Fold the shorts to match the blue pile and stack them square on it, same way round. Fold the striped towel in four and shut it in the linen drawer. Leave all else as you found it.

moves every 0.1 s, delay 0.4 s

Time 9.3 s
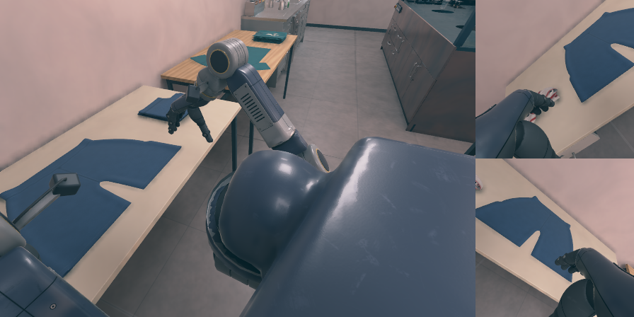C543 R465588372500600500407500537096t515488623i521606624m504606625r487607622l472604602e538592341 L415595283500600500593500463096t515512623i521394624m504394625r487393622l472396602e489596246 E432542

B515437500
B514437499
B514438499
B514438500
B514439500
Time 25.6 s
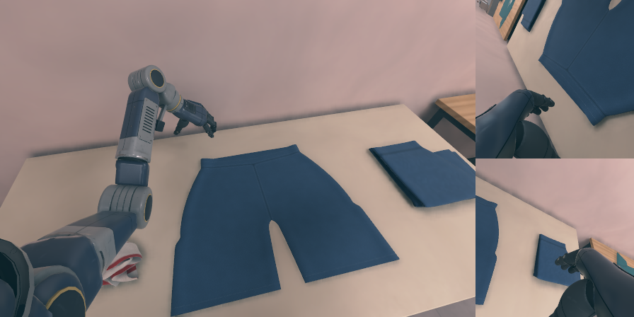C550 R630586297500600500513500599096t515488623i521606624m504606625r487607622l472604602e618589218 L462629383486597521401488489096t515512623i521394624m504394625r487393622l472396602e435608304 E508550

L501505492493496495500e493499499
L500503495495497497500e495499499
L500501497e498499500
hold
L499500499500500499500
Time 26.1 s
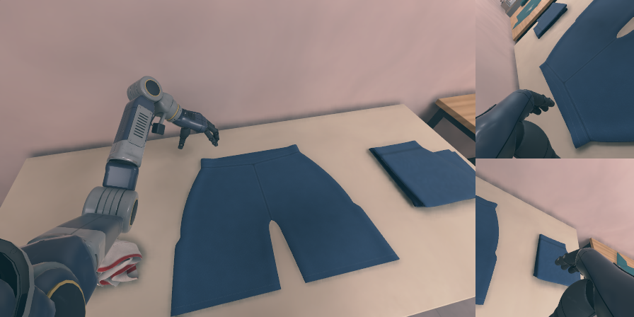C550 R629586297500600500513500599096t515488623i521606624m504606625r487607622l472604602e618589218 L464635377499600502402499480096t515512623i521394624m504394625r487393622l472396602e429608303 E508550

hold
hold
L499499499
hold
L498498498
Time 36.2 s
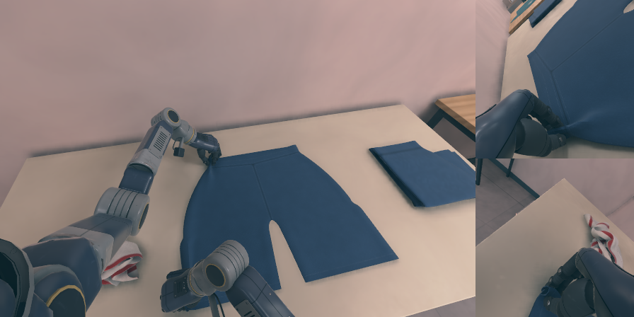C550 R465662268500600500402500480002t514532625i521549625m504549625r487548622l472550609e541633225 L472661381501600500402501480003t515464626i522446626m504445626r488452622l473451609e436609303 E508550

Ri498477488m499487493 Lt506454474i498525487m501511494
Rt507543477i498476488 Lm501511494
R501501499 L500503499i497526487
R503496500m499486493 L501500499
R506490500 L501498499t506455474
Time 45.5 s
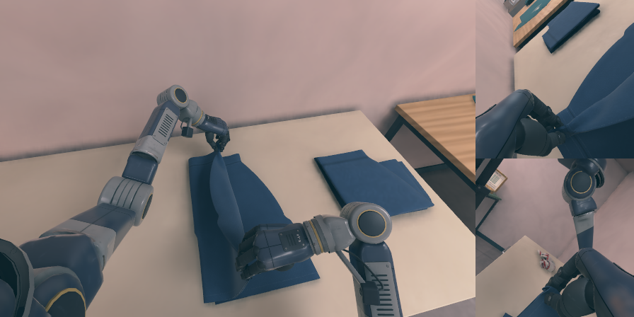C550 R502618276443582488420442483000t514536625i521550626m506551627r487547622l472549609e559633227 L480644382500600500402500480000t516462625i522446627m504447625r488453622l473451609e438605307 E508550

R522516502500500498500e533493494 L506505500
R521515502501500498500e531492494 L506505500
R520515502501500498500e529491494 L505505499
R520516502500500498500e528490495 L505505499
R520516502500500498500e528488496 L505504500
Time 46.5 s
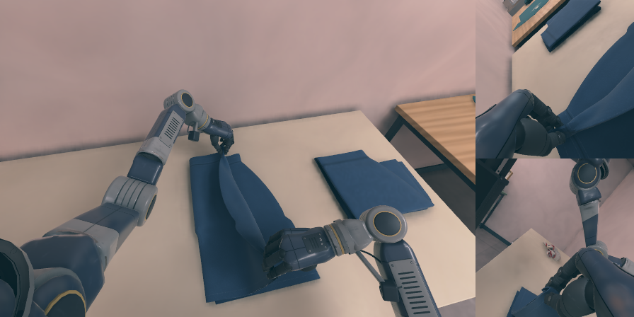C550 R518630279448585489417447483000t514536625i521550626m506551627r487547622l472549609e585625222 L484648383500600500402500480000t516462625i522446627m504447625r488453622l473451609e440605307 E508550

R516515502501500497500e517489500 L504505499
R512514501501500496500e513491501 L503506500
R509514500501500496500 L503505500
R509514501501500496500 L502504500
R509514501501500496500 L502505500
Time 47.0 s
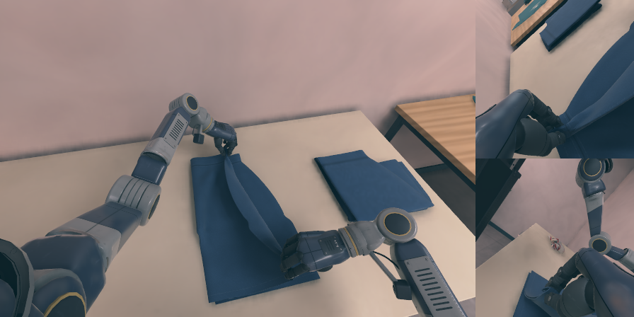C550 R530639280451587490415450482000t514536625i521550626m506551627r487547622l472549609e595619221 L487651383500600500402500480000t516462625i522446627m504447625r488453622l473451609e442605307 E508550

R510514501501500496500 L502505500
R510513500501500496500 L503505499
R510513500501500496500 L503505499
R510514501500500496500 L502505499m501511494
R509514501500500496500 L502505500
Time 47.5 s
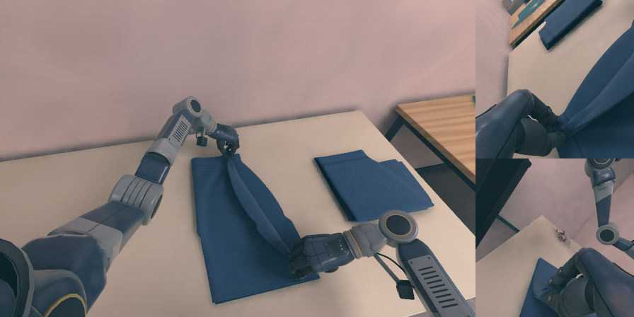C550 R535647281457590491412456481000t514536625i521550626m506551627r487547622l472549609e597617221 L489655383500600500402500480000t516461625i522446627m504447625r488453622l473451609e444605308 E508550

R509514500501500496500 L502505500
R509513500501500496500 L502505500
R506507500
R502502499
hold
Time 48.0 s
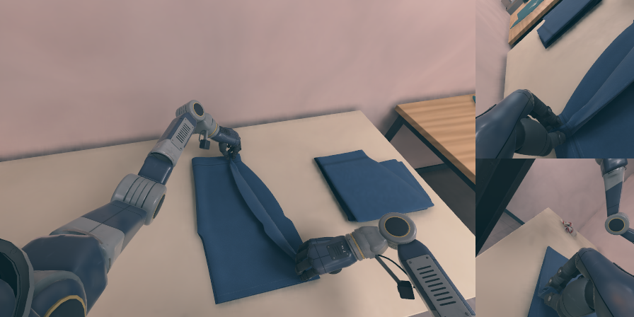C550 R541655283464593492409463481000t514535625i521550626m506551627r487547622l472549609e598617221 L491658384500600500402500480000t516461625i522446627m505447625r488453622l473451609e445605308 E508550

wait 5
L500500499
hold
hold
hold
hold
Rt506543477
Rt505533484i498484492m499492494r499506500l499505501 Lt503466482i498519491m499505496r499495501l498495501
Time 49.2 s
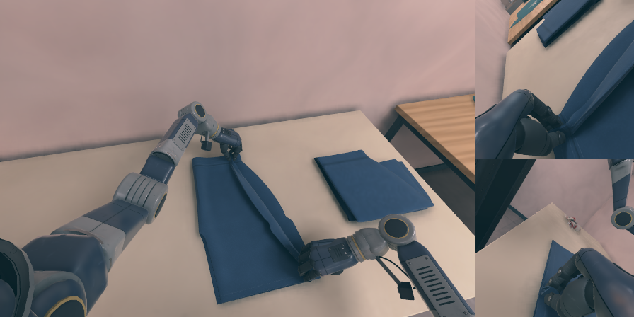C550 R543658283466594493408465481000t514535625i521550626m506551627r487547622l472549609e598616221 L491659384500600500402500480000t516461625i522446627m505447625r488453622l473451609e445604308 E508550

Rt502508496i500505499m498510498r499514501l498516502 Lt500493495i499498498m499490499r499486501l497483502
Rt501484500i500522500m499522499r500528500l499524501 Lt500518500i501481499m499478501r499477500l499476501
Rt501477501i499526500r500521500l501523499 Lt500525500i503481500m500481501r500476500l501477499
Rt500476501i499522499m500517500r501511499 Lt499528501i502480499m500484501r501486499
Rt500490500i500510500r501507499l502508498 Lt500513500i501491499m500493500r501491499l502492499
Ri500502500 Lt500503500i500497499m500497500
Rt500501500 Lt500498500i500501500
hold
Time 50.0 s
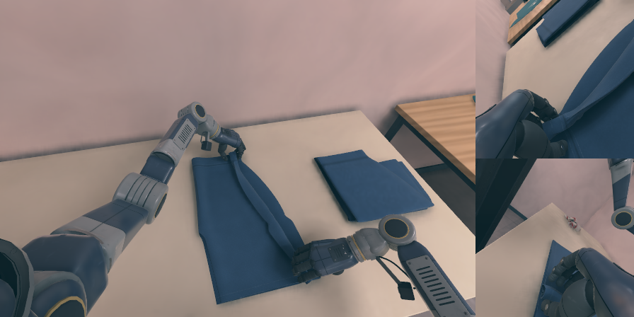C550 R543658283466594493408465481042t515518625i521576625m504574625r487573622l471577610e598616221 L491659384500600500402500480042t515482625i521425626m504425625r487426622l472424610e445604308 E508550

hold
hold
hold
R501499500 L501499499
R503499500 L503499499
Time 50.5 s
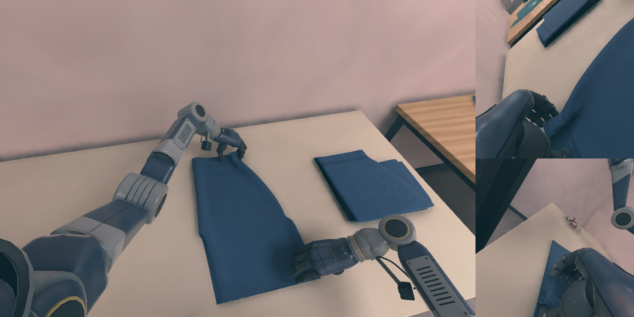C550 R543658283466594493408465481047t515516624i521578626m504578625r488578621l473580609e598616221 L491659384500600500402500480047t515484624i521422625m504422625r487422622l473420610e445604308 E508550

R504499500 L504499500
R505499500 L504499500
R505499500 L504499500
R504499500 L504499500
R504499500 L504498500
R504498500 L504499499
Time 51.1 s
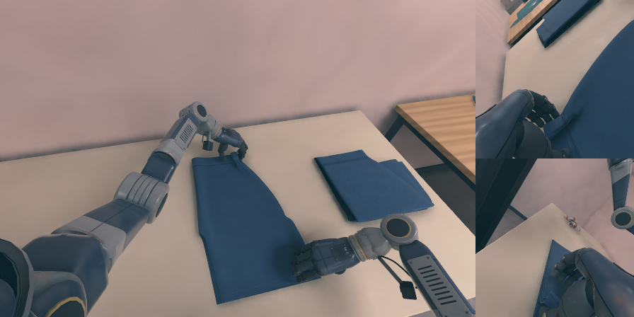C550 R545658283466594493408465481047t515516624i521578626m504578625r488578621l473580609e599616221 L493659384500600500402500480047t515484624i521422625m504422625r487422622l473420610e446604309 E508550

R504498500 L504499499
R505499500 L503499500
R505499500 L503499500
R505499501 L504499500
R504499501 L504498500
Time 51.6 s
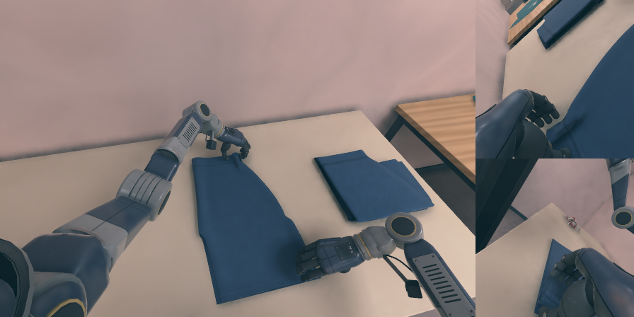C550 R547657284466594493408465481047t515516624i521578626m504578625r488578621l473580609e599615221 L495659385500600500402500480047t515484624i521422625m504422625r487422622l473420610e448603309 E508550

R504499500 L504498500
R504499500 L504499499
R504499500 L504499499
R504499500 L503499500
R505498500 L503499500
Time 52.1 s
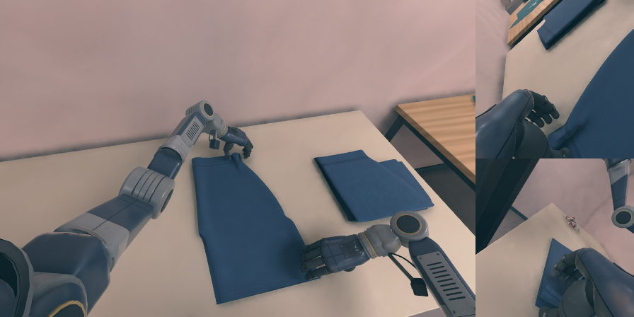C550 R550657284466594493408465481047t515516624i521578626m504578625r488578621l473580609e600615222 L498658385500600500402500480047t515484624i521422625m504422625r487422622l473420610e450601310 E508550

R505498500 L504499500
R504499500 L504498499
R506497501501500498500 L505495498500497500500
R509493501501500497500e509492503 L508493497500494500500
R511492501501500496500 L509491496501493500500
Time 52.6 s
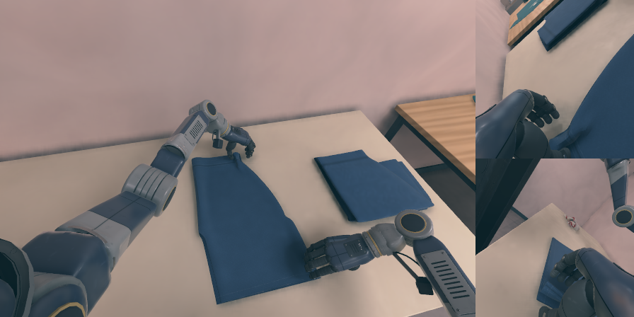C550 R553656285466594493408465481047t515516624i521578626m504578625r488578621l473580609e601614222 L500658386500600500402500480047t515484624i521422625m504422625r487422622l473420610e451600311 E508550

R512492502501500496500 L509491496500493500500
R511492502501500496500 L509490496500492500500
R511491502501501496500 L509490496500492499500
R510488503500505495500 L505488491500490500500
R508485505499511494500 L500484485500486500500
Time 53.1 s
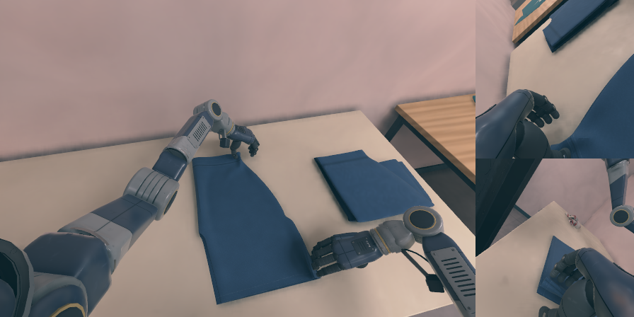C550 R558654286471595494407470480047t515516624i521578626m504578625r488578621l473580609e605611223 L504655385500600500404500471047t515484624i521422625m504422625r487422622l473420610e451604309 E508550

R507483507499515493500 L498481482500484500500
R506482508500516493500 L498481481500484500500
R506482508500516493500 L499481481500484500500
R507483508499516493500 L498482482500484500500
R507483508499516493500e505492495 L498481482500484499500
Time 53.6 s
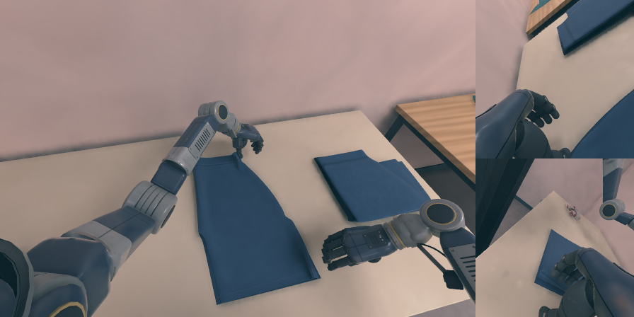C550 R564648288479598497403479491047t515516624i521578626m504578625r488578621l473580609e607608220 L507649380500600500412500452047t515484624i521422625m504422625r487422622l473420610e448612302 E508550

R506483508500516493500e506492496 L498481482500484499500
R506482508500516493500 L498482482500484500500
R506483508500515494500 L498483482499485500500
R504488505500510496500 L499487488499490500500e500500499
R501496501500504498500 L499495495
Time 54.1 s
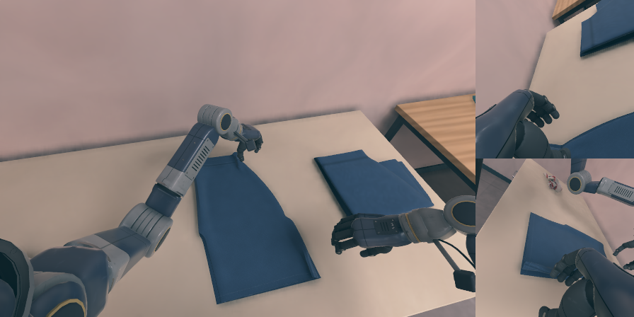C550 R569638294492600500403492522047t515516624i521578626m504578625r488578621l473580609e609605217 L507638371501600501431501428047t515484624i521422625m504422625r487422622l473420610e447619294 E508550

R499499500 L499499499
hold
hold
hold
hold
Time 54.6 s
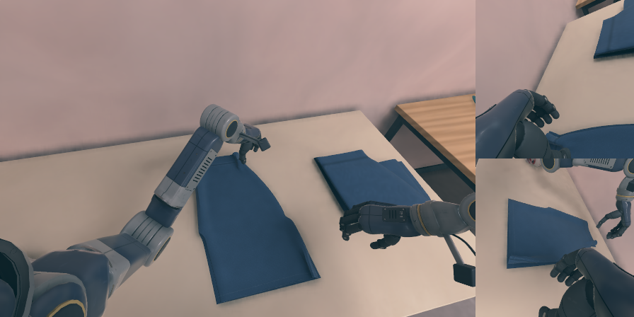C550 R572633297500600500408500539047t515516624i521578626m504578625r488578621l473580609e610603217 L506632365500600500446501416047t515484624i521422625m504422625r487422622l473420610e447620293 E508550

L498500499
hold
hold
hold
hold
hold
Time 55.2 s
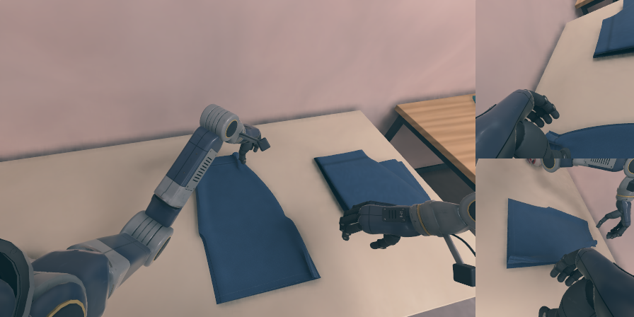C550 R572633297500600500408500539047t515516624i521578626m504578625r488578621l473580609e610603217 L506632365500600500445500416047t515484624i521422625m504422625r487422622l473420610e447620292 E508550

R498500499 L498499500 B500499501
R497500499 B500498501
R497499499500501500500 L498500500 B499497502
R497499499 L498500500 B499496502
R497499498 L497499500500501500500 B499495502
R496500499 L497499500 B500495502
R495500500500501500500 L497500501 B500495503
R494499500 L497500501500501500500 B499494504
